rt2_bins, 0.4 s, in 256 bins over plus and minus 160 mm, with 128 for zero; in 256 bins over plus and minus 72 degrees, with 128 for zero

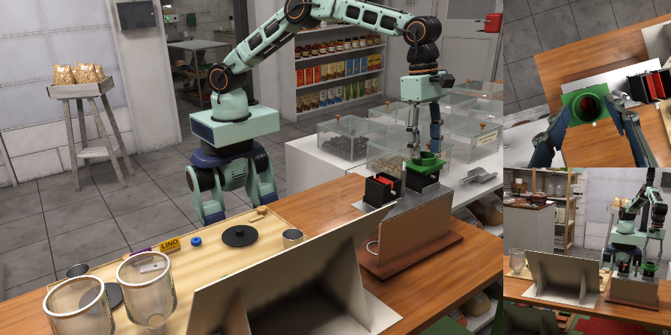R 688 201 263, 17 -3 -98, -4 -100 3, 63. Base. Camera 1256 -618 647, -80 45 -41, 52 85 -8

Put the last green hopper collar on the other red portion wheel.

0 121 88 148 129 129 114 121 128 128 128
